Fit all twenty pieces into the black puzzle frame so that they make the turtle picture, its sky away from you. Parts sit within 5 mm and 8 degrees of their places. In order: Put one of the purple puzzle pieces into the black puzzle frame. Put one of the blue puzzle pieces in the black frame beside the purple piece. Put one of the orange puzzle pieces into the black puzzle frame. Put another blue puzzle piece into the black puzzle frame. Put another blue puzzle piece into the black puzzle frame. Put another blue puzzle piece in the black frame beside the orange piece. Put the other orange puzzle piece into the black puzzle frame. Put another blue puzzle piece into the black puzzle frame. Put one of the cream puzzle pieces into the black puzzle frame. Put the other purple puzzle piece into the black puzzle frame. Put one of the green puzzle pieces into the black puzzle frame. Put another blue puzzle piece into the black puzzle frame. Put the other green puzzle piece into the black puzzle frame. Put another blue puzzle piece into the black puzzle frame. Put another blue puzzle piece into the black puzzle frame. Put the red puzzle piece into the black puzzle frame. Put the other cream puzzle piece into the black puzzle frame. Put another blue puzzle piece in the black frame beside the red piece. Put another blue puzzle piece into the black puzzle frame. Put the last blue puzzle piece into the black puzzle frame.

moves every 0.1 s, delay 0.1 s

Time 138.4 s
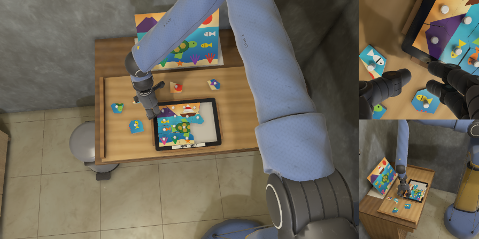C570 R459821383500600499550499414023t500477677i515522679m485522678e533656403

R440498507
R442499507
R448499506
R456500505e480549487
R470505503e481536488
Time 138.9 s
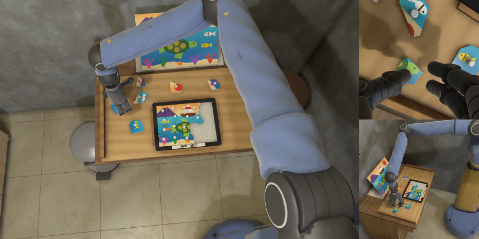C570 R431821387501600499550499414023t500477677i515522679m485522678e527686399

R481509501e487528490
R493508500
hold
hold
hold
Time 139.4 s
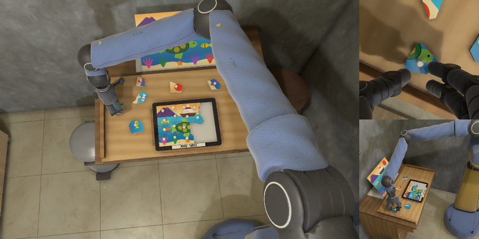C570 R425824387501600500550499414023t500477677i515522679m485522678e523692397

hold
R502504501t500505500i500495500m500495500
R504510502t500506500i500494500m500494500
R504513501t500506500i500494500
R503511500t500506500i500494500m500494500
